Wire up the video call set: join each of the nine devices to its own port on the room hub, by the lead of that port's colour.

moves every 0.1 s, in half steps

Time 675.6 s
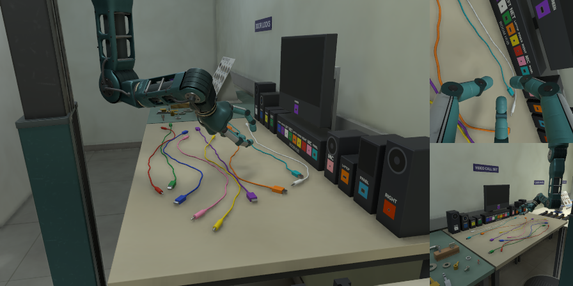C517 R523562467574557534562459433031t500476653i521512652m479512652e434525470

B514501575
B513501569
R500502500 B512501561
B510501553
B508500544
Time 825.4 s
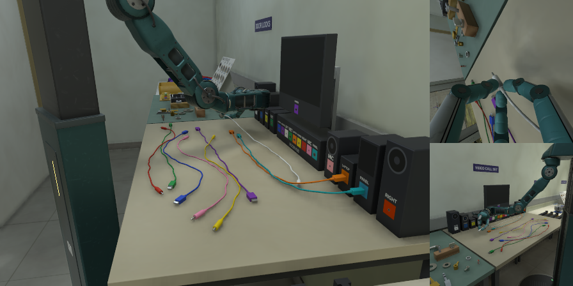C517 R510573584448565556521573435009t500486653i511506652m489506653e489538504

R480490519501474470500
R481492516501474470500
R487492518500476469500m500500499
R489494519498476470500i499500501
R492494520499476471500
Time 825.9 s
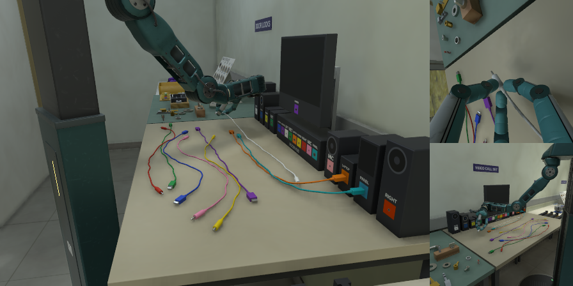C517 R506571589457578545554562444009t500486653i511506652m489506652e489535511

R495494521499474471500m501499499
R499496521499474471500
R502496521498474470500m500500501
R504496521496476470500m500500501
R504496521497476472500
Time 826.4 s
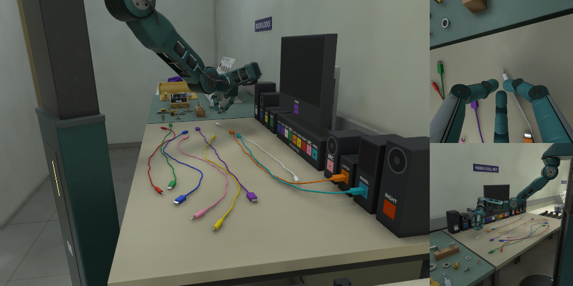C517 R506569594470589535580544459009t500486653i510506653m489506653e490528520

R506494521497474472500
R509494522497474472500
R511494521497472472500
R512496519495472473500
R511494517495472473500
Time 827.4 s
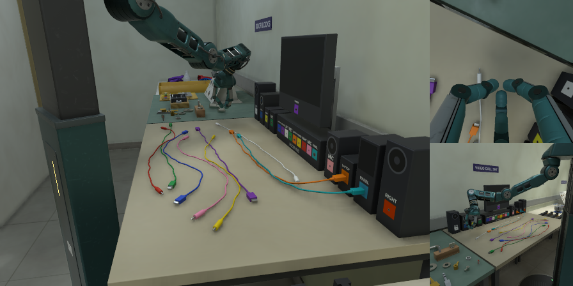C517 R512566602500598522600500502008t500486653i510506653m490506653e490509538

R511496508495470476500
R510498506493470477500
R510498506493470477500
R510500506493470477500
R511500504494470479500
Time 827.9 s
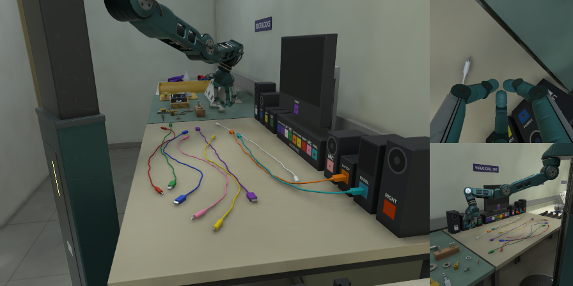C517 R515565605516597519592478533008t500486653i510506653m490506653e487502543

R511500504494468479500
R511502504491468478500
R511502504491470478500
R511500504491470478500
R510502502491470478500
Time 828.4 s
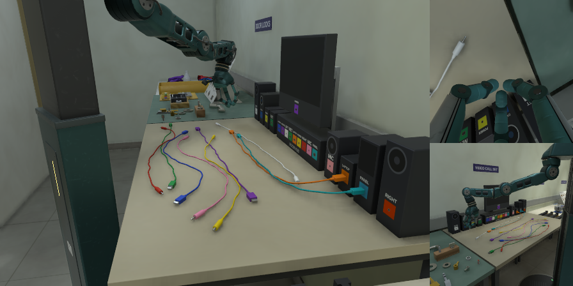C517 R518565605529594519575466556008t500486653i510506653m490506653e483499547

R510502502490470480500
R507500501488470481500
R510498502487470479500
R507498501487468479500
R507498501486470480500
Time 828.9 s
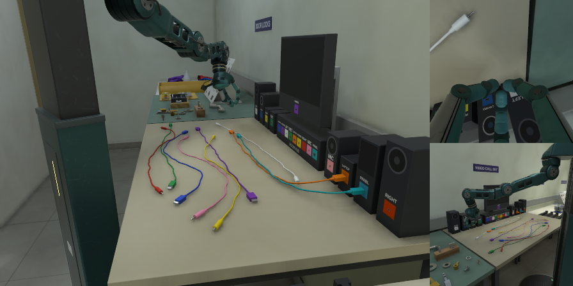C517 R521564606540589519550461578008t500486653i510506653m490506653e478501549

R507496501486470480500
R507494501483470479500
R506494499481472480500
R504490500482472482500
R504488500480472483500
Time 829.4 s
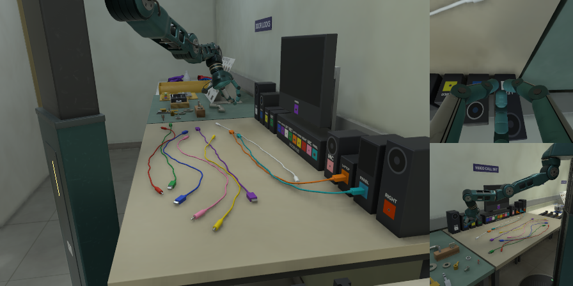C517 R523562606551584519517469594008t500486653i510506653m490506653e473502550

R504488500479472481500
R504486500479472481500
R504486498478474484500
R504484500477474485500
R504482500476474483500
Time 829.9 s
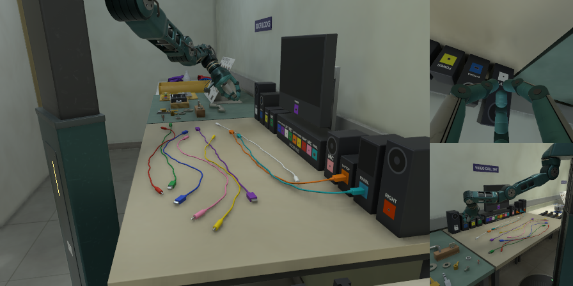C517 R524557606559579517489488599008t500486653i510506653m490506653e469504551

R503482501474476484500
R504482503474476484500
R504480504475474486500
R504482504475474486500
R505482506475476486500
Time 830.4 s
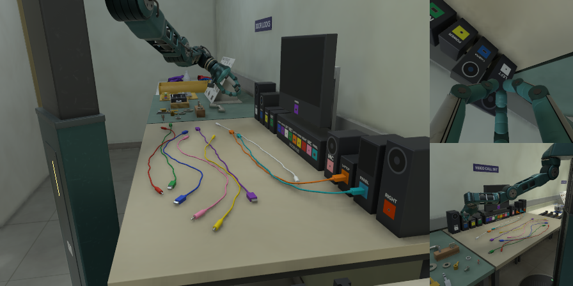C517 R525552606565575513468511594008t500486653i510506653m490506653e465504552

R506482508475476486500
R506482508474474484500
R507484510475474486500
R508484512475476486500
R508484512475476486500
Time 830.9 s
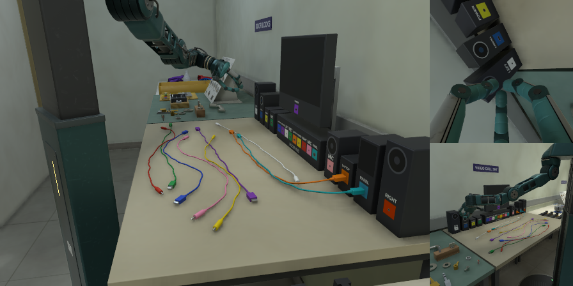C517 R528546609572568512450539578008t500486653i510506653m490506653e463506552

R509486513475474486500
R509488513477474485500
R509488513476474483500
R509490513476474483500
R509490513476474483500
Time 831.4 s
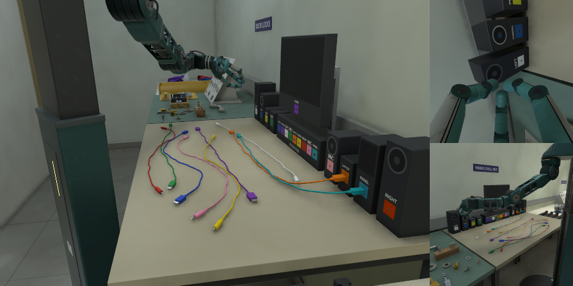C517 R530542612578561515442561553008t500486653i510506653m490506653e461512549

R509490513476474483500
R508490512476476483500
R507490510478476482500
R505490506478480484500
R504494503487488488500
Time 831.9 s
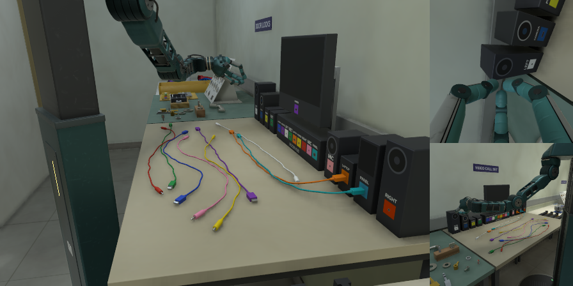C517 R532539615583553519444579525008t500486653i510506653m490506653e460520544

hold
hold
R500502500500500500500
hold
hold
R501498502493494495500
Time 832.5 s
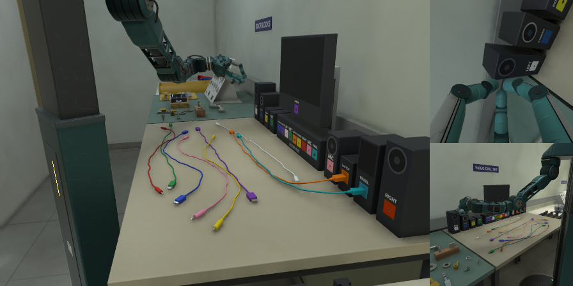C517 R532538615583551520445581522008t500486653i510506653m490506653e460521543

R502494504488488490500
R502496504488488490500
R501498502491492491500
R501498502
R501500502497498499500
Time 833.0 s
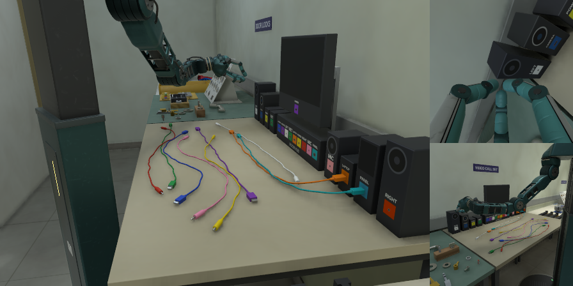C517 R533537616585547522450586511008t500486653i510506653m490506653e460524541

hold
hold
R499504498
R499514498e499512498
R500530500e500528500
R500544500e500542500
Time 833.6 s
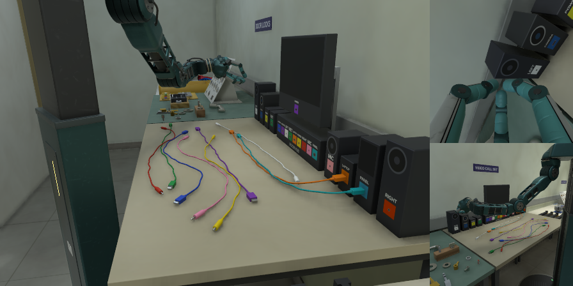C517 R533539616585547522449586511008t500486653i510506653m490506653e460526540

R501548502e500544500
R501544502e500542500
R500530500e500532500
hold
hold
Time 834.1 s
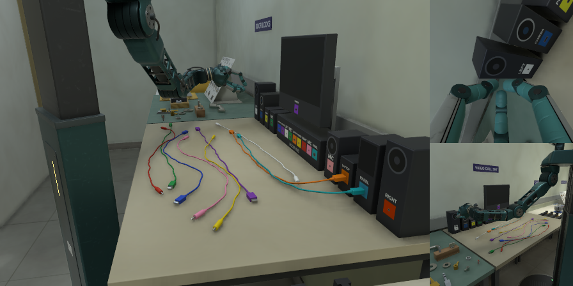C517 R533548616585547522450586511008t500486653i510506653m490506653e460536541

hold
R500504500
hold
R500504500503500501500t500498500i503502500m497502500
R501504497507504501500t500492500i508505500m492505500
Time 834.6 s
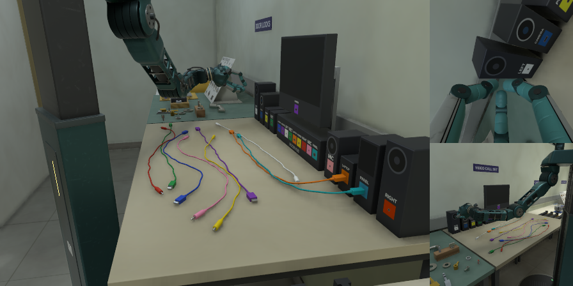C517 R533548616585547523449585511009t500486653i511506653m489506653e460535540

R499508494511508504500t500487500i513507500m487507500
R498510492517512507500
R497512490522514509500
R498512487527518509500
R497514486529520508500
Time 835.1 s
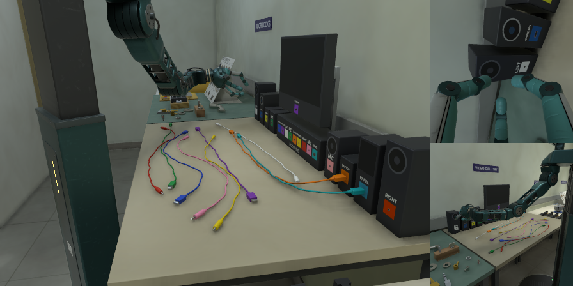C517 R532550614585548521447579531037t500473653i523513653m477513653e460533542

R499514485530520507500
R499512485530520507500
R498512483532522506500
R496512484532522506500
R496512484530522507500
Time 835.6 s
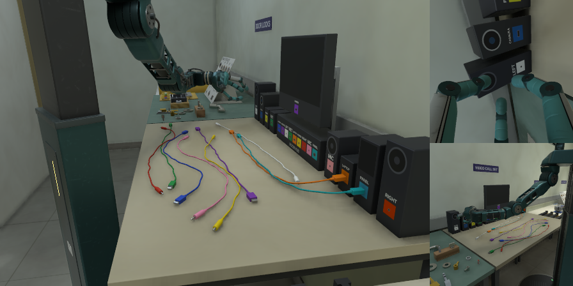C517 R532553609586548519452563561037t500473653i523514653m477514653e460530545

R499512485530520507500
R499514485530520507500
R499514485532522506500
R500514487532522506500
R500516487530520507500
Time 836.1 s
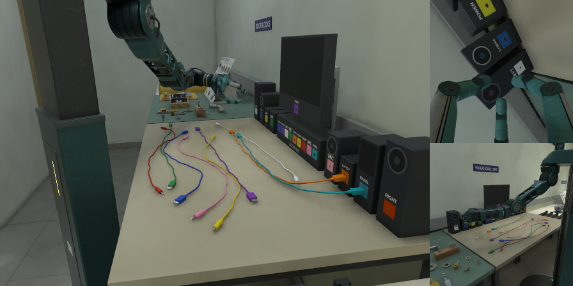C517 R531556606587547517463539584037t500473653i523514653m477514653e461526547

R500516487530520507500
R498516487530522507500
R499516489530522507500
R499518489530522507500
R499520489530522507500
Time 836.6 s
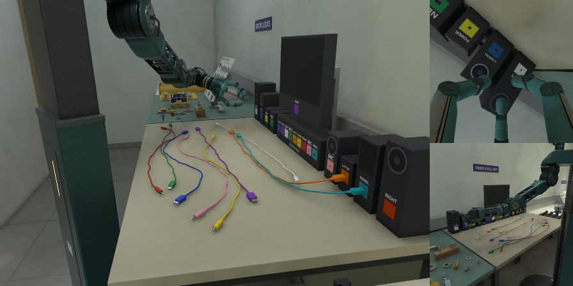C517 R531560602587548514479511597037t500473653i523514653m477514653e462523548

R498518492530522507500
R496516493531522509500
R496516493531522509500
R499518494529522508500
R499516494528524506500
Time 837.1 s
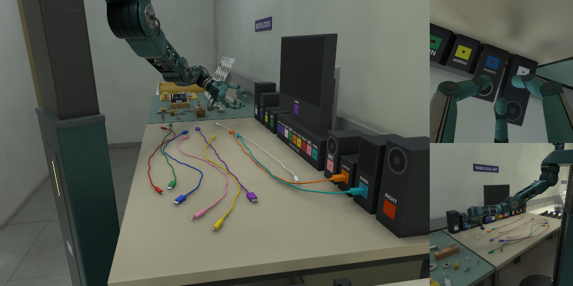C517 R530564600586550510497485599037t500473653i523514653m477514653e464522549

R497516495529524508500
R496514496529524508500
R495514494529526508500
R495512494526526507500
R496512496526526507500
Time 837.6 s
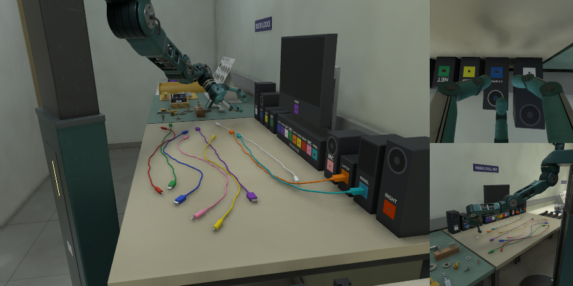C517 R529568598584554503523459588038t500473653i523514653m477514653e467520549

R494510496526528507500
R494510496524528508500
R493508495522528509500
R493508495522530509500
R493506495522530509500
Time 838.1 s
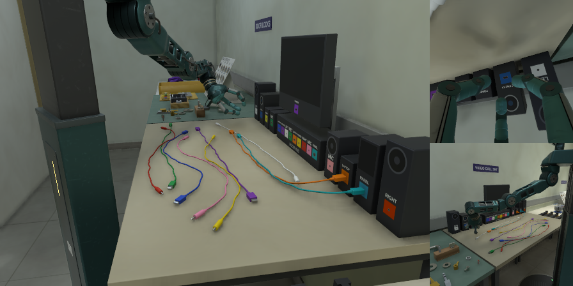C517 R527570597580560494547444569038t500473653i523514653m477514653e469517550

R493506495522530509500
R491504496522530509500
R489504496521532510500
R489504496519532511500
R491502496519532511500
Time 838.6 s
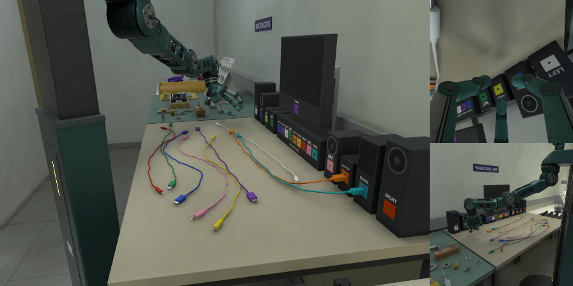C517 R525571596573567486565438544038t500473653i523514653m477514653e472515550

R491502496519532511500
R489502496519532511500
R489502496517530512500
R489502496517530512500
R490502498517532512500
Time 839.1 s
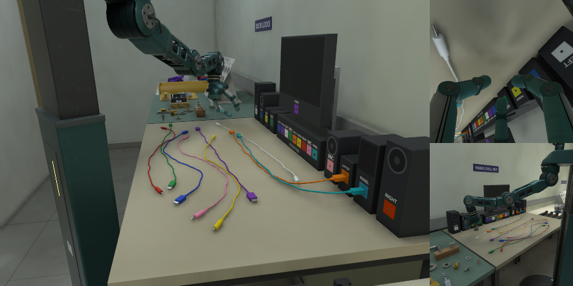C517 R521571594559578478580441509038t500473653i523514653m477514653e476516548

R490502498517532512500
R490504498518532513500
R487506497518532513500
R489506496517532512500
R490506498517532512500
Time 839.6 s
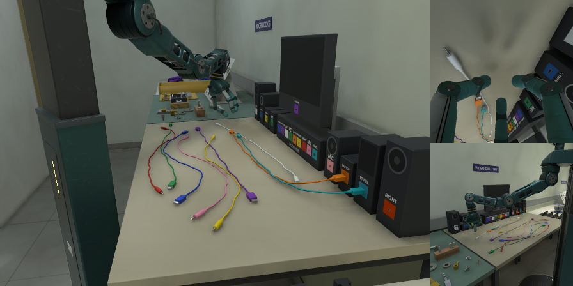C517 R518572594544586476584451479038t500473653i523514653m477514653e479520544

R490508498517532512500
R492508497517532512500
R491510496517532512500
R491512496517532512500
R492514493517532512500
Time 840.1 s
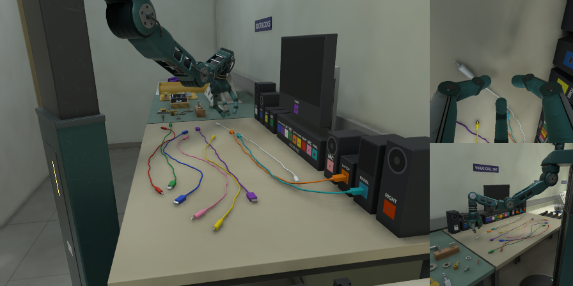C517 R515574593526594479577467446038t500473653i523514653m477514653e481527539

R492514493517534512500
R492514493517534512500
R490516494517532512500
R489516492514532511500
R488514490514532511500
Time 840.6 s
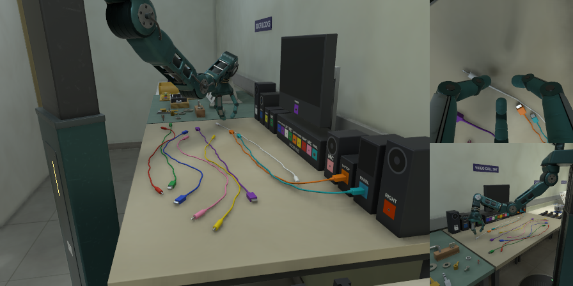C517 R512577591511599488559484421038t500473653i523514653m477514653e481536531

R487512491515530512500
R489512492514524511500
R492510493511520508500
R494508496507516505500
R495506498506512504500
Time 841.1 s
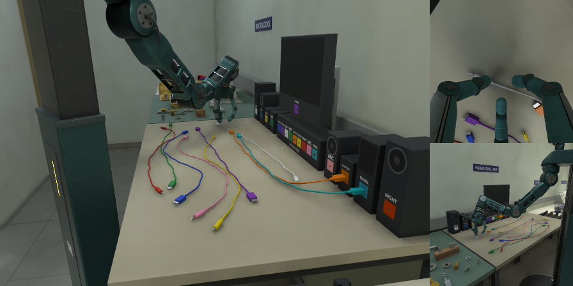C517 R509579590502600498542497409038t500473653i523514653m477514653e480543524

R497504499
R499502498
hold
hold
R490506512500494500500
